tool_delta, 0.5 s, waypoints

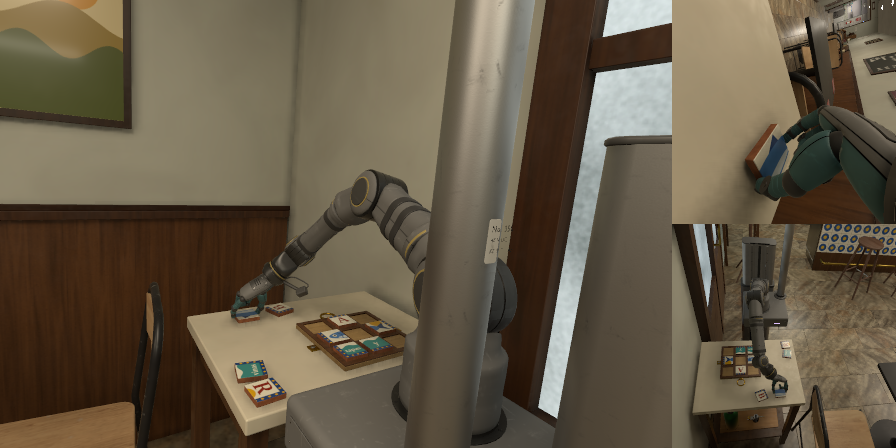R -200 389 918, -25 89 39, -83 0 -55, 33, tips 13 8 104, 12 70 105, 6 36 57. Base. Camera 405, 1 15 99, 100 -8 0

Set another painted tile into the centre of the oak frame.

R494490466508500518485t500512499i501488499m500500496 B500500500
